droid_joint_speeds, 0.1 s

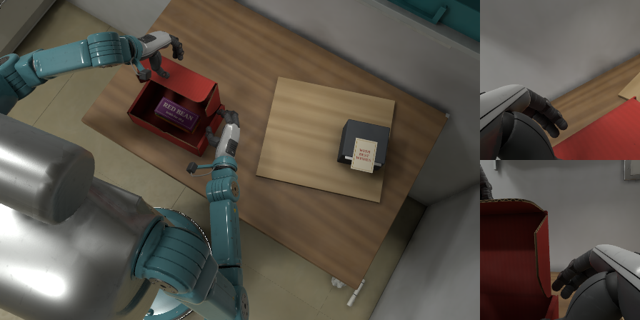R joints -12 23 -21 112 -11 -15 75, 427 -127 104, 48 65 -60, 88 -31 37, 39, tips 15 20 124, 21 74 126, 4 74 125. L joints 54 20 -55 110 31 -85 64, 483 10 243, -2 -29 -96, -99 11 -1, 42, tips 15 -18 124, 21 -75 125, 5 -75 125. Torso joints 406. Base. Camera 34 -368 1328, 25 11 -96, 38 -92 0

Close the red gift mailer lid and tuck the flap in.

[0.01, -0.01, 0.00, -0.05, -0.01, 0.03, 0.00, 0.59, 0.004, -0.008, 0.012, 0.000, 0.000, 0.000, 0.000, 0.000, 0.000, -0.13, 0.11, -0.34, 0.22, -0.36, 0.04, 0.20, 0.56, 0.000, 0.000, 0.000, 0.000, 0.000, 0.000, 0.000, 0.000, 0.000, 0.010, 0.000, 0.000, 0.00]
